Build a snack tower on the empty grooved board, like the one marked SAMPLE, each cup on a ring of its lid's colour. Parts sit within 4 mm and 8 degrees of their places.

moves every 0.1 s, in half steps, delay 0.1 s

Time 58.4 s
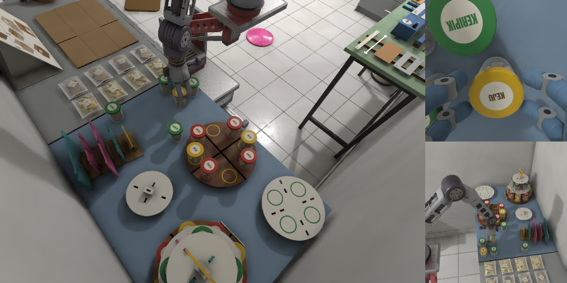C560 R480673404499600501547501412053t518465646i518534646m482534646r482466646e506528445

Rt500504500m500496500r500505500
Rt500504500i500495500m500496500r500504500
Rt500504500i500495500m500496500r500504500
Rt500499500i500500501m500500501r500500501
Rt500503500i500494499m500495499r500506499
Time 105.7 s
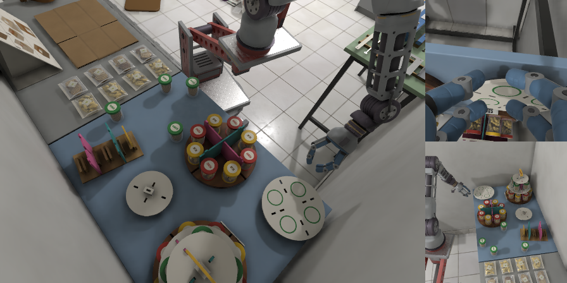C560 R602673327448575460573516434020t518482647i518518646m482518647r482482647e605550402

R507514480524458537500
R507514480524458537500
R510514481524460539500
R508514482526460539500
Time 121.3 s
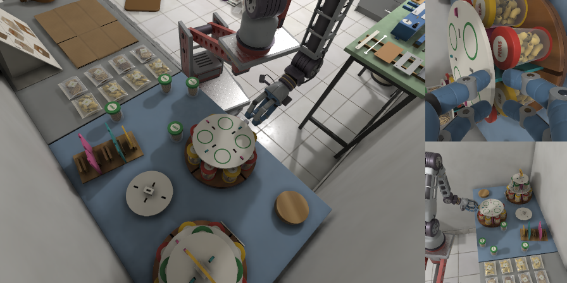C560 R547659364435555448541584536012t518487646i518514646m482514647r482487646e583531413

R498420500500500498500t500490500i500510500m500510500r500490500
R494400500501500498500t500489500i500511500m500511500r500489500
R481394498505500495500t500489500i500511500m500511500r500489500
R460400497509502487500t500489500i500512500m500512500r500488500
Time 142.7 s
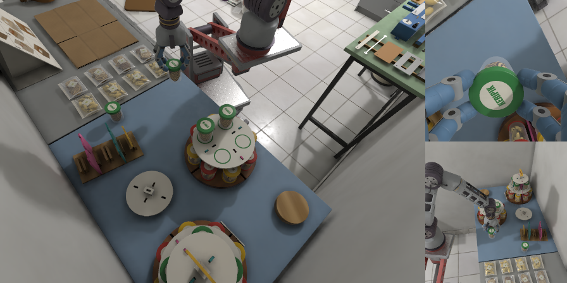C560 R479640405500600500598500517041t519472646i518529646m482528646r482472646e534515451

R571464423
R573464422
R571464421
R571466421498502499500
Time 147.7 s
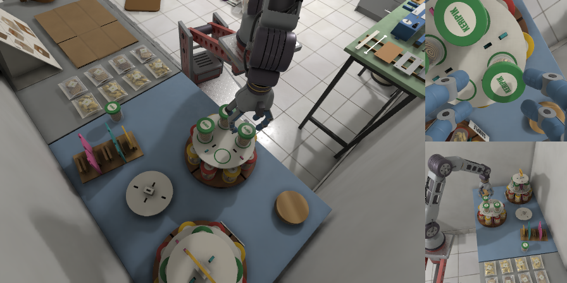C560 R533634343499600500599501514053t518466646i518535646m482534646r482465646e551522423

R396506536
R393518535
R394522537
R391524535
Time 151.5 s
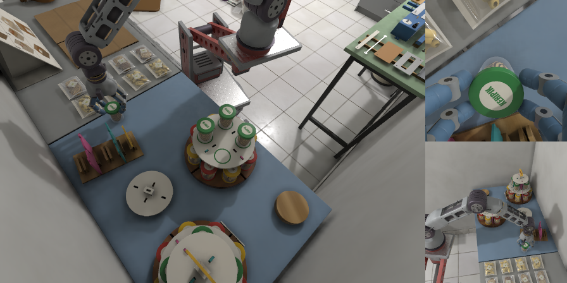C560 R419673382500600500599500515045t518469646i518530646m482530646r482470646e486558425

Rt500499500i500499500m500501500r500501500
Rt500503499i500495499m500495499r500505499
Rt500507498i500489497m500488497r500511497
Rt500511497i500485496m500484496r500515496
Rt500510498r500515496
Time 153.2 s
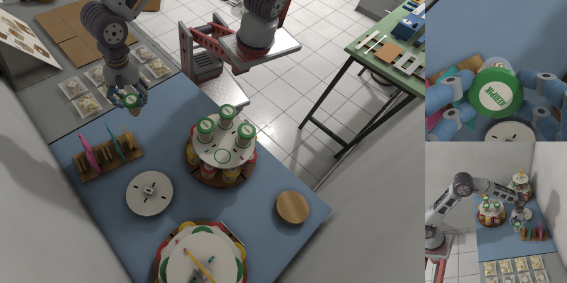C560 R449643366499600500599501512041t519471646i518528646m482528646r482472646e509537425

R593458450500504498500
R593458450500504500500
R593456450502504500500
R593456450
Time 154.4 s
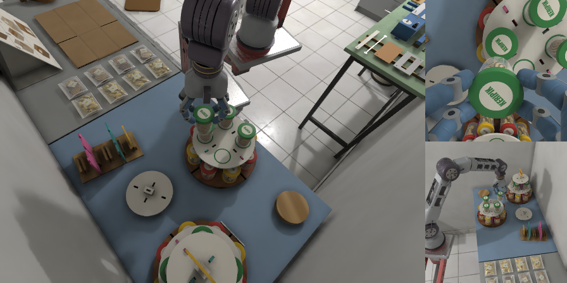C560 R503618336499600500600501503041t519471646i518528646m482528646r482472646e539526420

R578514458
R549538473
R522540488
R507522496
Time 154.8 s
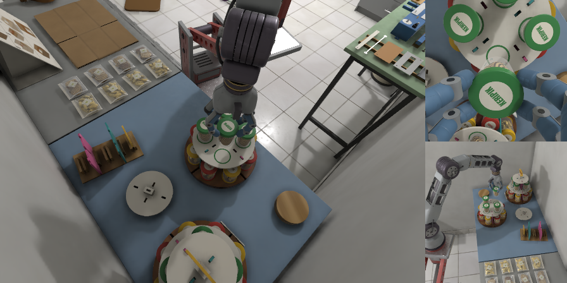C560 R519621328499600500600501502041t519471646i518528646m482528646r482472646e545528415

hold
hold
R500524500
R500550500
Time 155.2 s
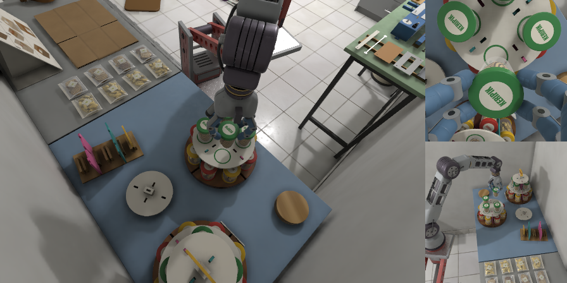C560 R520622327499600500600501502041t519471646i518528646m482528646r482472646e545529414

R500572500
R498576500
R500570500
R500554500
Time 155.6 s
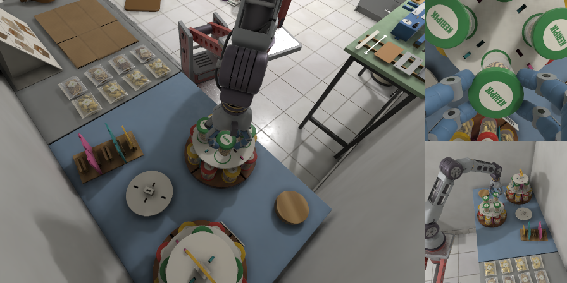C560 R520637328500600500600500502041t519471646i518528646m482528646r482472646e544532410

R500536500
R500522500
R500510500
hold
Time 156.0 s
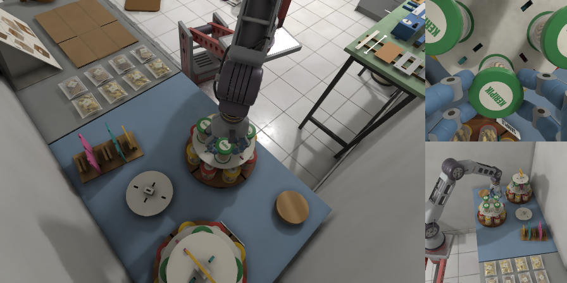C560 R520644328500600500600500502041t519471646i518528646m482528646r482472646e543534407

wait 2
Rt500505499i500493499m500493499r500507499
Rt500501500i500499500m500499500r500501500
Rt500499500i500501500m500501500r500499500
Rt500499500
Rt500499500i500501500m500501500r500499500
Rt500499500r500499500
Rt500496500i500504500m500504500r500496500
Rt500495500
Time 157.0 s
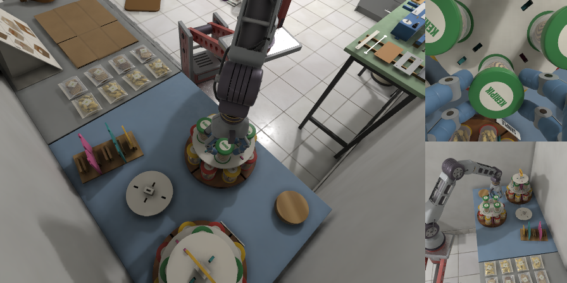C560 R520644328500600500600500502045t519469646i518531646m482530646r482470646e543534407

Rt500497500
Rm500502500r500498500
R500492500r500498500
R500476500
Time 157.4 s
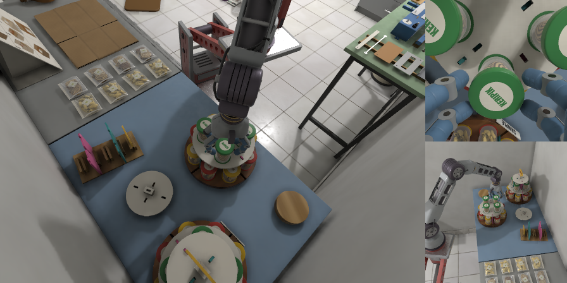C560 R520644328500600500600500502053t519465646i518534646m482534646r482466646e543534407

R500462500
R500454500
R500462500
R500480500
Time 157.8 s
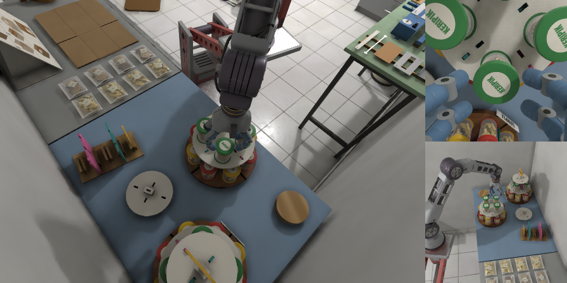C560 R520636327500600500600500502053t519465646i518534646m482534646r482465646e543532410

hold
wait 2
B499500496
B498500483
B497499465
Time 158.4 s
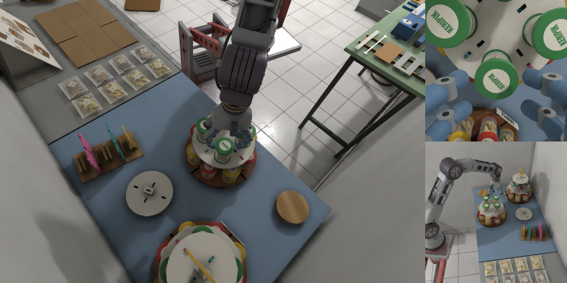C560 R519635328500600500600500501053t519465646i518534646m482534646r482465646e543532410

B496499448
B494499437
B493498433
B494497436
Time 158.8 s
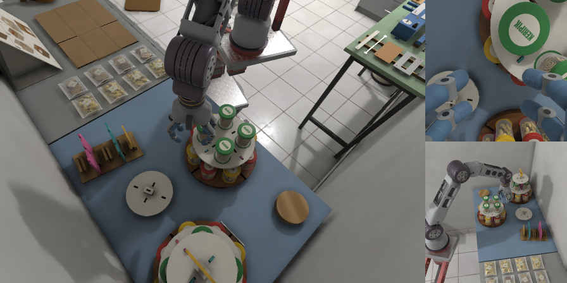C560 R491635332500600500599500488053t519465646i518534646m482534646r482465646e525532411

B495498445
B497498458
B498499476
hold
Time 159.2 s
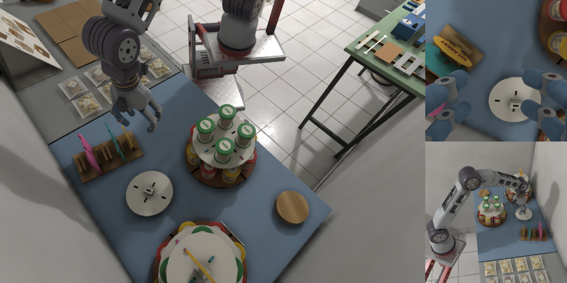C560 R459635341500600500596500474053t519465646i518534646m482534646r482465646e503532415

hold
hold
hold
hold
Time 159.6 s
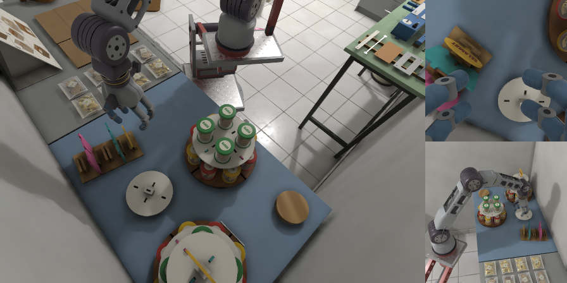C560 R454635343500600500596500471053t519465646i518534646m482534646r482465646e502532415

R472512493500484500500t500501500i500499500m500498500r500501500
R445526487500470500500t500505500i500495500m500495500r500505500
R428536486500462500500t500508500i500492500m500492500r500508500
R428534486500460500500t500510500i500490500m500490500r500511500
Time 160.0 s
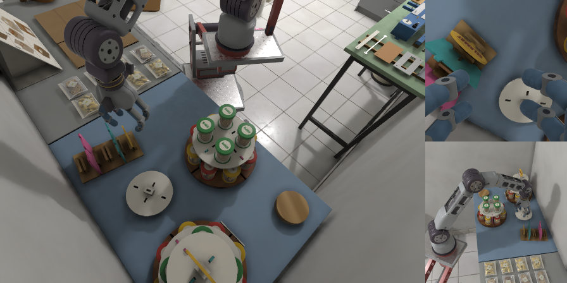C560 R448638342500600500598500481050t519467646i518533646m482533646r482466646e498535413

R427536484500458500500t500511500i500489500m500488500r500511500
R426536482498460501500t500511500i500489500m500488500r500511500
R427536484499460503500t500501500i500498500m500498500r500502500
R427536484499460503500t500505499i500493498m500493498r500508498
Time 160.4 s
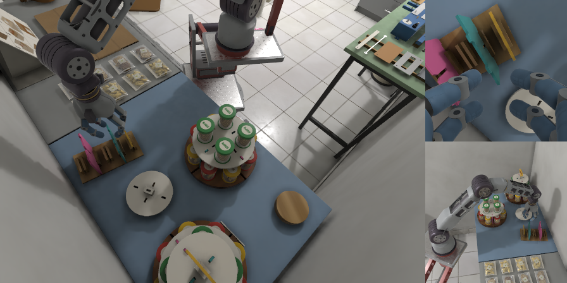C560 R433645339501600500599499510025t519480646i518521646m482520647r482479646e488545407

R427536484500458500500t500502500i500499500m500498500r500501500
R427534484500460500500t500504501i500497501m500497501r500504501
R431534484498462501500t500499501i500502501m500501501r500498501
R440528487499468503500t500504499i500494499m500494498r500506499
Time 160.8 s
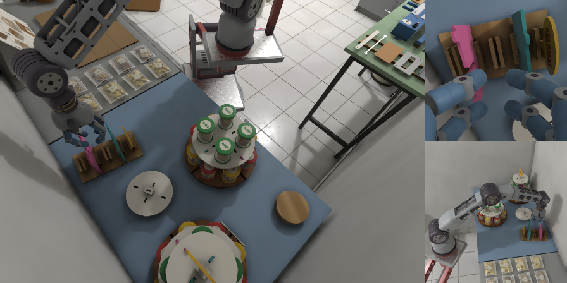C560 R418652336501600501592499538018t519484646i518517646m482516646r482483646e478559402

R463518493499480503500t500501500i500499500m500499500r500501500
Rt500502499i500498499m500498499r500502499
Rt500499501i500500501m500502501r500499501
R500498500500500500500
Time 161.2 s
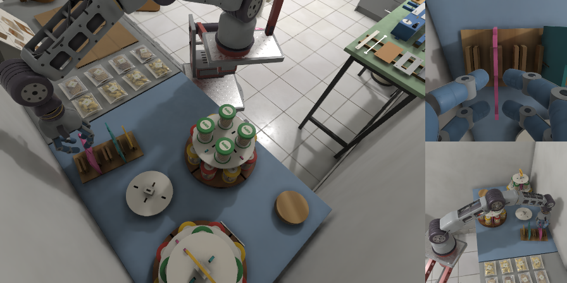C560 R410656334500600500585500552014t519485646i518515646m482514646r482485646e473568400

Rr500500501
R500500500
R500502500
R500514500
R500528500
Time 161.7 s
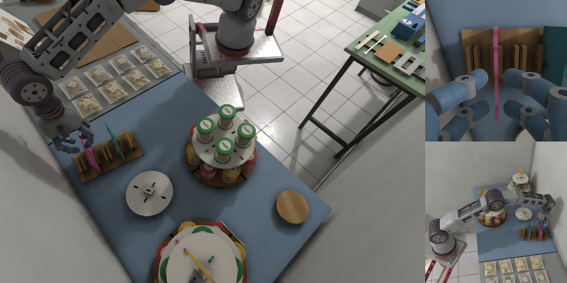C560 R410656334500600500585500553014t519485647i518515647m482515647r482485647e473568400

R500536500
R500536500
R500534500
R500530500
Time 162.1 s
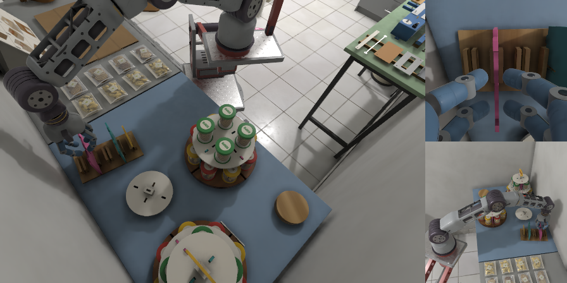C560 R410662334500600500585500553014t519485647i518515647m482515647r482485647e472570399

R500518500
hold
hold
hold
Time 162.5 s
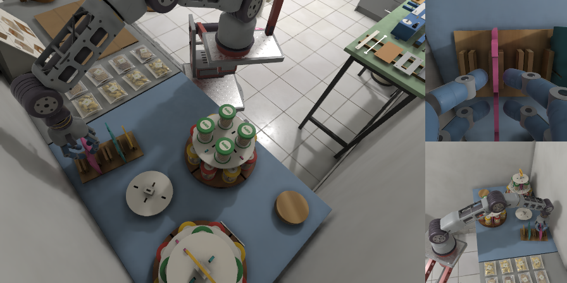C560 R410667334500600500585500553014t519485647i518515647m482515647r482485647e471572399

Rt500505500i500496500m500497500r500504500
Rt500506500i500495500m500495500r500506500
Rt500506500i500494500m500495500
Rt500506500i500494500m500495500r500506500
Rt500506500i500494500m500495500r500506500
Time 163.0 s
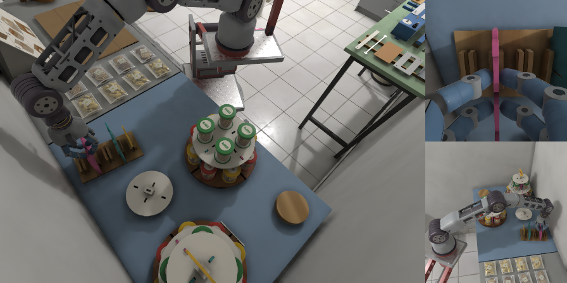C560 R410667334500600500585500553004t519491647i518510647m482511647r482490647e471572399

Rt500501499i500499499m500497500r500501499
Rt500512494i500483491m500484492r500516492
Rt500522486i500469480m500470481r500530481
Rt500529481i500460471m500462472r500539471
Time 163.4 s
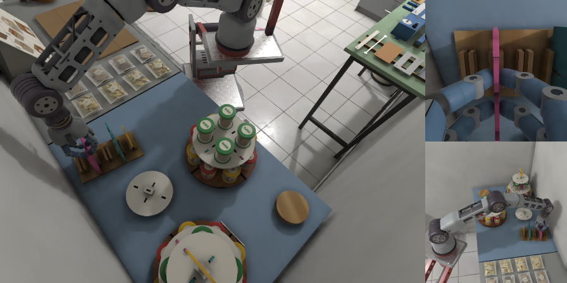C560 R410667334500600500585500553000t519493647i518509647m482508646r482492647e471572399

Ri500461472m500463474r500538472
R500488500t499527483r500537473
R500466500
R503436501
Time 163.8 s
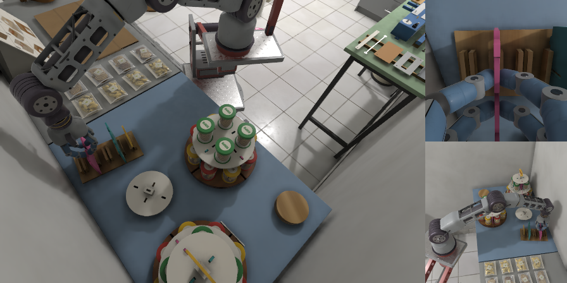C560 R410665334500600500585500553000t519494646i518508646m482508646r482493646e471571399

R507412500
R523402502
R547408504
R572422507499498498500
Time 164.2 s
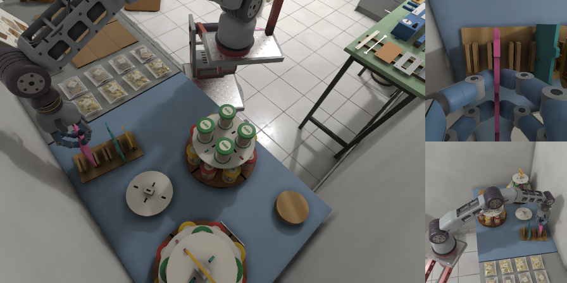C560 R413648334500600500585500552000t518494646i518508646m482508646r482493646e475563402

R590438508499496498500
R598452510502496499500
R606464508502496499500
R607468509
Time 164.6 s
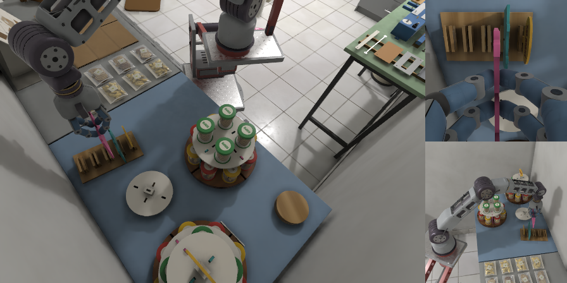C560 R432635336500600500584500554000t518494646i518508646m482508646r482493646e487547407

R607470509500496500500
R607470509
R607470509502496499500
R607468509502496499500
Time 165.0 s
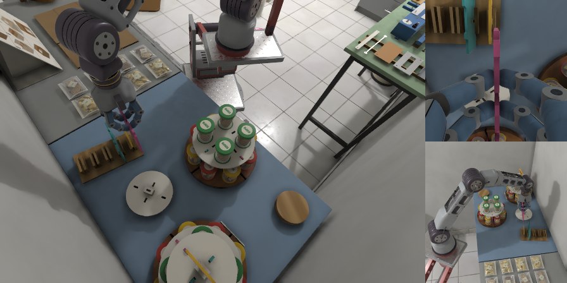C560 R451630337499600500583501556000t518494646i518508646m482508646r482493646e500534412

R607470509501496497500
R607470509501496497500
R607470509
R607470509500496500500
